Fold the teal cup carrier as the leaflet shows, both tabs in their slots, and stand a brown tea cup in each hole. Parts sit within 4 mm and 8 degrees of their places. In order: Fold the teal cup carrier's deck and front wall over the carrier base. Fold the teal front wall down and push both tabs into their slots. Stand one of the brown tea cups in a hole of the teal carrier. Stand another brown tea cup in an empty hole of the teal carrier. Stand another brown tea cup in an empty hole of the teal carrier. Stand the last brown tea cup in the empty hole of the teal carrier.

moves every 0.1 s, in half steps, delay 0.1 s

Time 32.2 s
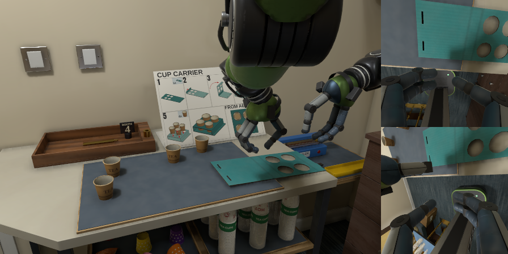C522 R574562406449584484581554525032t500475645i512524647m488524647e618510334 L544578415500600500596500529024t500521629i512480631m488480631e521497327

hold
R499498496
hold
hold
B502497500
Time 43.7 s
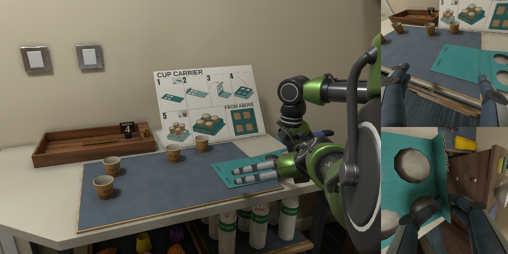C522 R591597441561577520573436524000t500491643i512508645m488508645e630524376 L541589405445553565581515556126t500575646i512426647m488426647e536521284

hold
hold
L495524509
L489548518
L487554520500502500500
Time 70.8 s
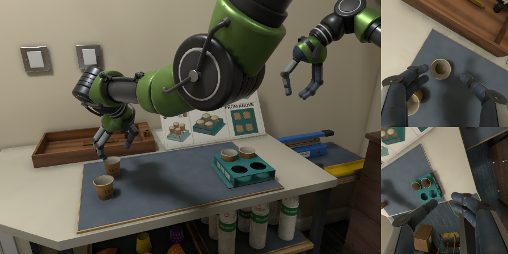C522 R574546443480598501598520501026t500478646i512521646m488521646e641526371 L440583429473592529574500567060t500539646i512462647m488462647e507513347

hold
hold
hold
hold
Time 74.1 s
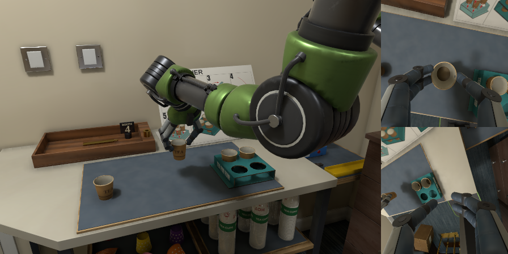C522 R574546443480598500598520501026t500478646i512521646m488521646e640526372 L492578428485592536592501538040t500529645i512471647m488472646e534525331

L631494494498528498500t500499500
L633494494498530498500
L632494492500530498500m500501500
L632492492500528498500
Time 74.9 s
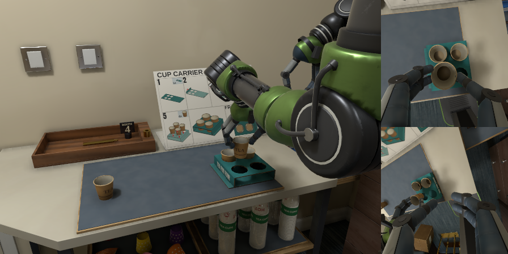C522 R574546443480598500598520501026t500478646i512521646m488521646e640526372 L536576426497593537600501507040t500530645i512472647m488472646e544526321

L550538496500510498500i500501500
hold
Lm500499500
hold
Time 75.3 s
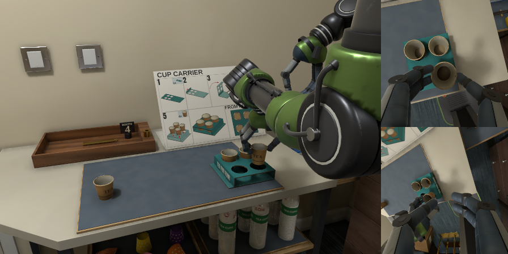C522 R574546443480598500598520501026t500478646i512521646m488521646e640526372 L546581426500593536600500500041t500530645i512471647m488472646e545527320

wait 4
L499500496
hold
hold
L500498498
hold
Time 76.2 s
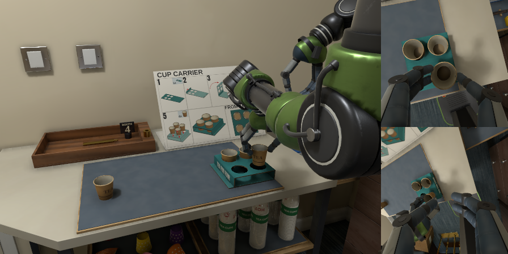C522 R574546443480598500598520501026t500478646i512521646m488521646e640526372 L546582425501593537600500499041t500530645i512471647m488471646e545527320

hold
L502514500502500502500
L502530500503500504500
L504542497503500506500
L504544497503500506500
L504542497
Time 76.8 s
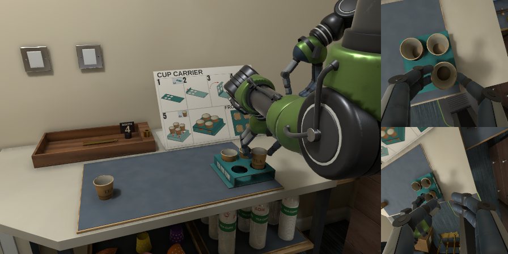C522 R574546443480598500598520501026t500478646i512521646m488521646e640526372 L546585426499593538600501500041t500530645i512471647m488471646e545527320

L502536498i500501500
L500522498502500502500t500499500
L500508498t500501500i500499500m500499500
L502498498t500503500i500498500m500497500
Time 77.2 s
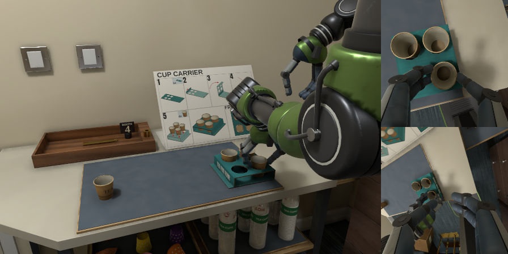C522 R574546443480598500598520501026t500478646i512521646m488521646e640526372 L547592426498592538600503499041t500530645i512471647m488471646e545527320

L500488498t500501500i500499500m500499500
L491452497500498500500t500501500i500498500m500498500
L477418494500494500500t500507500i500493500m500493501
L440422484500484498500t500508500i500492499m500492500
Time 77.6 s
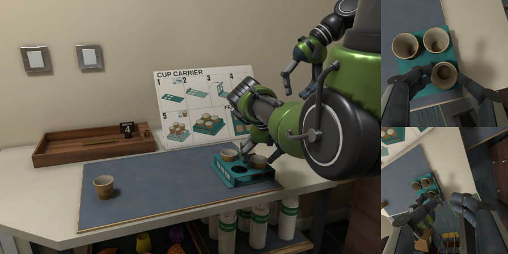C522 R574546443480598500598520501026t500478646i512521646m488521646e640526372 L546590426497592539600503500044t500531645i512470647m488470646e545527319

L405450475500474498500m500494500
L377480470500468498500
L365494468500466500500i500499500
L363498466500464500500
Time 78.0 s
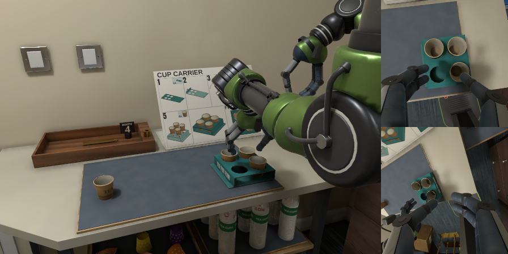C522 R574546443480598500598520501026t500478646i512521646m488521646e640526372 L533580423494592538599502511059t500539645i512462646m488463646e545527317

L361498467500464502500
L363498466500462502500
L363500466500462502500
L363500466500462500500
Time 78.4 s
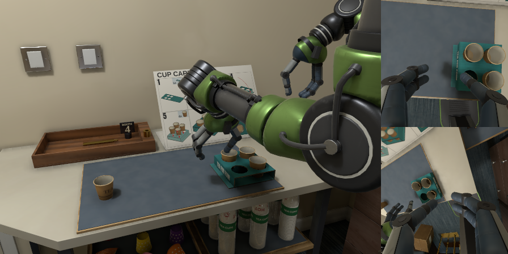C522 R574546443480598500598520501026t500478646i512521646m488521646e640526372 L510580417487592537595501531060t500539645i512462646m488462646e545527317

L361498469500464500500
L361498469500464500500
L361498469500464500500
L361498469500462502500
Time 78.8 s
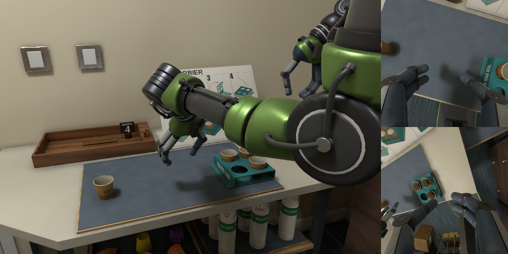C522 R574546443480598500598520501026t500478646i512521646m488521646e640526372 L487580412480592533587501550060t500539645i512462646m488462646e541526321

L361498469500462502500
L363498466500464500500
L363502466500466500500
L365514468500472500500
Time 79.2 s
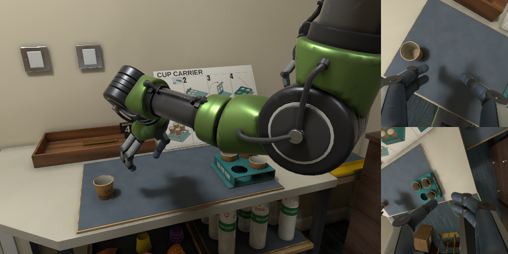C522 R574546443480598500598520501026t500478646i512521646m488521646e640526372 L464580407474592529574500567060t500539645i512462646m488462646e533525326

L375526470500480502500
L413522478500488502500
L455512485
hold
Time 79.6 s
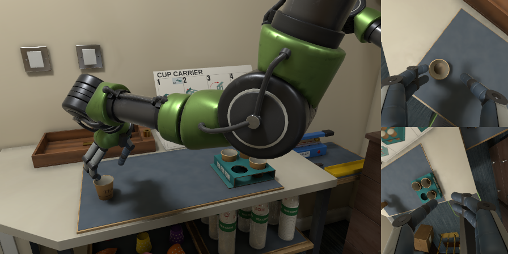C522 R574546443480598501598520501026t500478646i512521646m488521646e640526372 L443583403471592525565500576060t500539645i512462646m488462646e521522330

hold
hold
L502498500
L500510500t500498500i500502500m500501500
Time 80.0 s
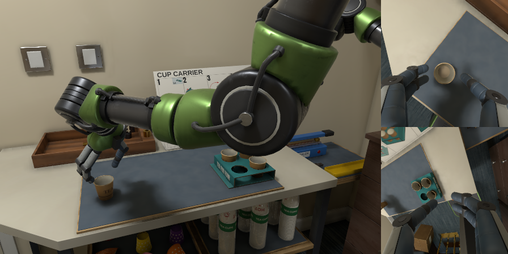C522 R574546443480598501598520501026t500478646i512521646m488521646e641526372 L441583402470592525564500577060t500539645i512462646m488462646e520522330

L498532498t500494500i500504500m500504500
L500546498t500495500i500505500m500505500
L500546498t500495500i500505500m500505500
L502532498t500495500i500505500m500505500
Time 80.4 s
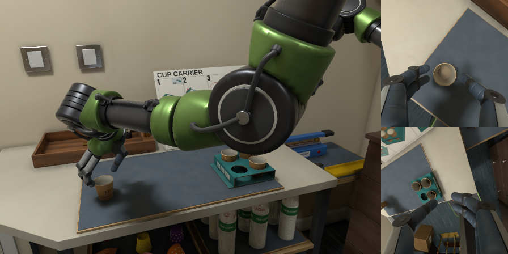C522 R574546443480598500598520501026t500478646i512521646m488521646e640526372 L440588402470592525564500577052t500535645i512465646m488465646e519522331

L502518498i500505500m500505500
L502508498i500502500m500502500
L502504500t500494498i500505499m500505499
L502498500t500490498i500507499m500507499
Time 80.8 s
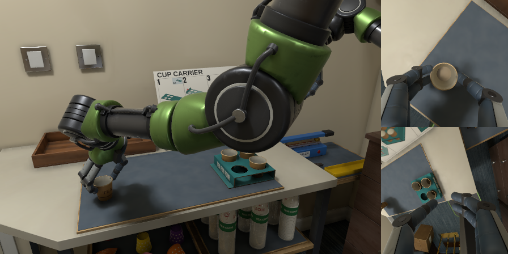C522 R574546443480598501598520501026t500478646i512521646m488521646e640526372 L440592402470592525564500577044t500531645i512470647m488470646e519521331

L502490500
L512466502m500507499
L531430505t500495499i500505499m500505499
L563418512500498500500t500497500i500503500m500503500
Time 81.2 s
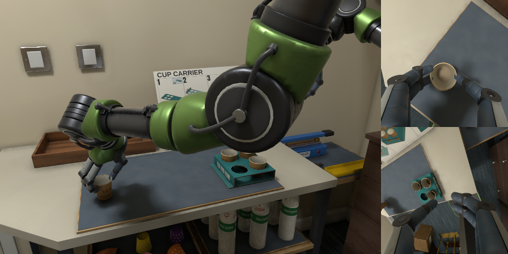C522 R574546443480598500598520501026t500478646i512521646m488521646e640526372 L441591402470592525564500577039t500527645i512471646m488471646e519521331

L596432518500494500500t500499500i500502500m500502500
L624460524500490498500t500499500i500501500m500501500
L638478527500490498500t500501500
L643488529500490498500
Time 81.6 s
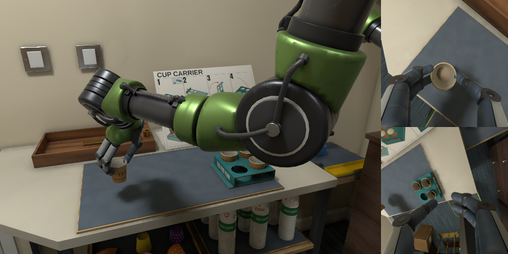C522 R574546443480598501598520501026t500478646i512521646m488521646e640526372 L453580405469592524562500579039t500528645i512471647m488472647e530525327

L643490529500490500500i500500499m500500499
L643492529500490500500t500499500i500501500m500501500
L643492529500490500500
L643492529500490498500t500498500
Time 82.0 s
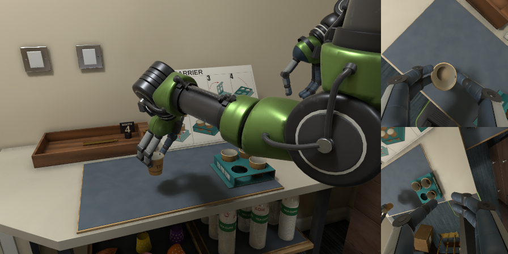C522 R574546443480598500598520501026t500478646i512521646m488521646e640526372 L477578410468592521557501582040t500529645i512471646m488472646e542527319

L643492529502490498500
L641492529502490498500
L641492529502490498500t500499500
L641492529500490498500
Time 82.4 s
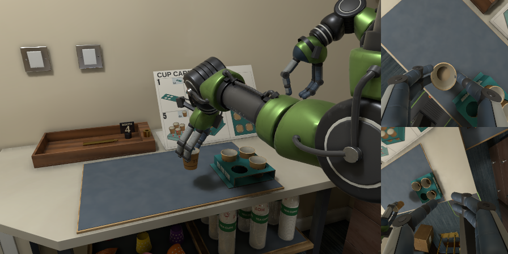C522 R574546443480598500598520501026t500478646i512521646m488521646e640526372 L500577415467593519552501586040t500529645i512471647m488471647e548527311

L643492529500490498500
L630506527500492498500
L607528523502494498500
L575538514
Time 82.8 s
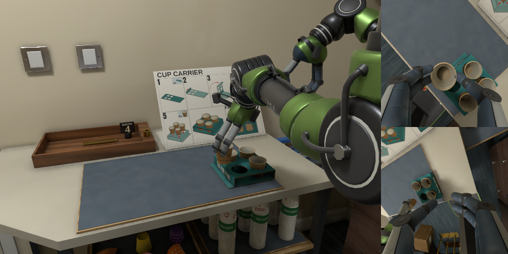C522 R574546443480598500598520501026t500478646i512521646m488521646e640526372 L523576420467593516547501588040t500529645i512471647m488471647e546526309

L541530505
hold
hold
L502500498
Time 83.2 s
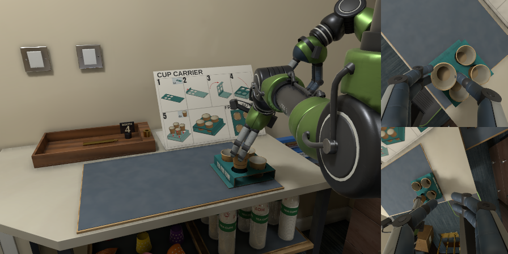C522 R574546443480598500598520501026t500478646i512521646m488521646e640526372 L532582422467593516545501589040t500529645i512471647m488471647e546526310

Lt500499500
L500500500
L500514500
L500528502498500502500
L502540502499500504500
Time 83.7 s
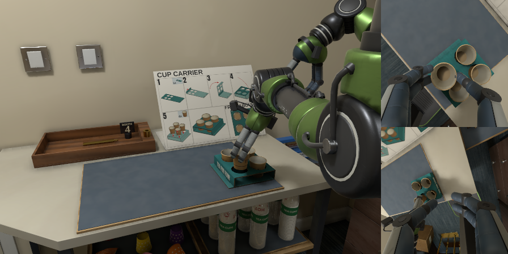C522 R574546443480598500598520501026t500478646i512521646m488521646e640526372 L533583422467593516545500589040t500529646i512471647m488471647e546526310

L502542502499500504500
L502540500
L502534500t500499500i500501500m500501500
Lt500499500i500501500m500501500
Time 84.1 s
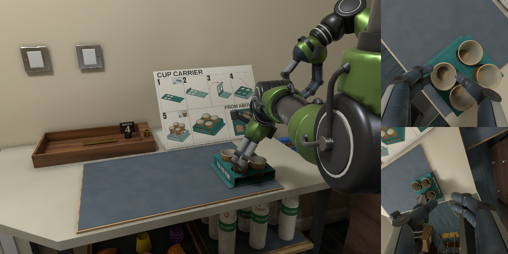C522 R574546443480598500598520501026t500478646i512521646m488521646e640526372 L533590422465593515545502589040t500529646i512471647m488471647e546527312

Lt500501500i500499500m500499500
L500498498t500502500i500498500m500498500
L500488498t500501500i500499500m500499500
L497452494500504502500t500501500i500498500m500498500
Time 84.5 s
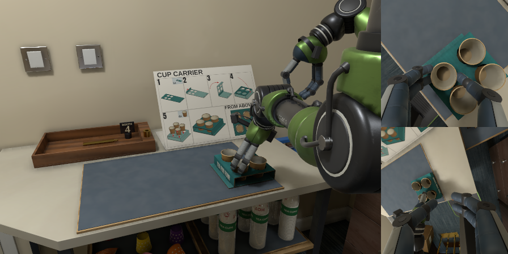C522 R574546443480598501598520501026t500478646i512521646m488521646e640526372 L533592422465593515545502589043t500530646i512470647m488471647e546527312

L496418490502510502500t500504500i500496500m500496500
L491414481505522503500t500513500i500488500m500488500
L485434472507534503500t500513500i500488500m500488500
L480456467507542505500
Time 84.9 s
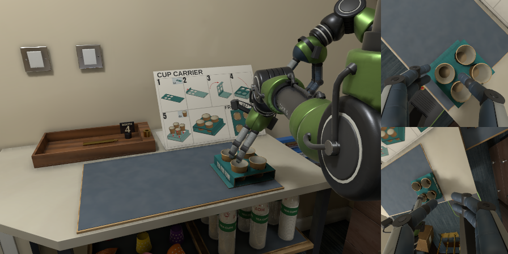C522 R574546443480598500598520501026t500478646i512521646m488521646e640526372 L532580421466592519552501585058t500538646i512463647m488463647e546526309

L480470465509544505500
L480474467509546507500
L480476467511546506500
L480476467511546506500
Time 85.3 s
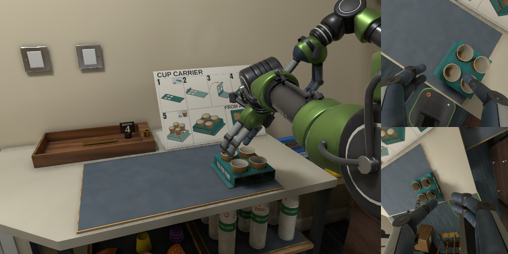C522 R574546443480598500598520501026t500478646i512521646m488521646e640526372 L528575415470590532572499570069t500544646i512457647m488458647e548525301

L480476467511546504500
L480478465509546505500
L478476467509546507500
L478476467509548507500
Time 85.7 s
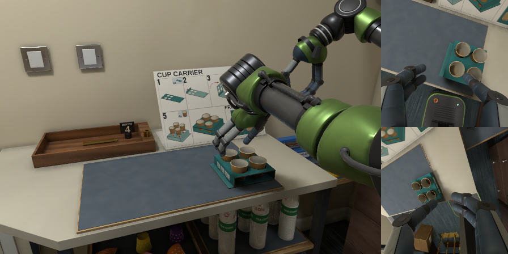C522 R574546443480598500598520501026t500478646i512521646m488521646e640526372 L525571410477587544588498548070t500544646i512457647m488457647e552524296

L478476467509548507500
L478478467509546505500
L481478469509544505500
L486484478507532503500
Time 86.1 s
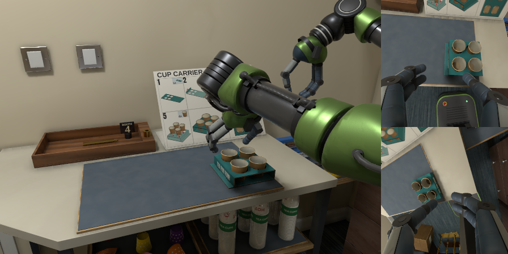C522 R574546443480598500598520501026t500478646i512521646m488521646e640526372 L522568405488583554597499523070t500544646i512457647m488457647e556524297

L494490487
hold
hold
hold
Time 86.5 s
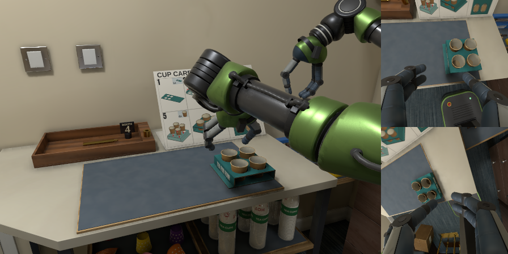C522 R574546443480598500598520501026t500478646i512521646m488521646e640526372 L520566403493582557599500512070t500544646i512457647m488457647e557524299

hold
hold
hold
hold
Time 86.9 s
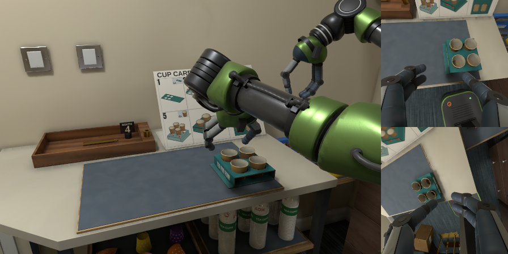C522 R574546443480598500598520501026t500478646i512521646m488521646e640526372 L520566403493582557599500512070t500544646i512457647m488457647e557524299

hold
hold
hold
hold
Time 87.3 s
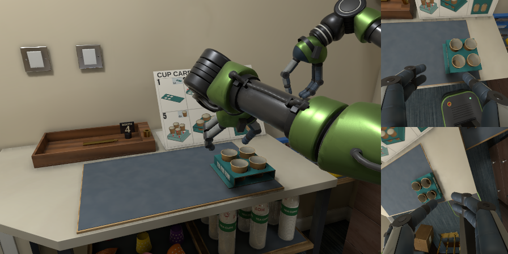C522 R574546443480598500598520501026t500478646i512521646m488521646e640526372 L520566403493582557599500512070t500544646i512457647m488457647e557524299

done
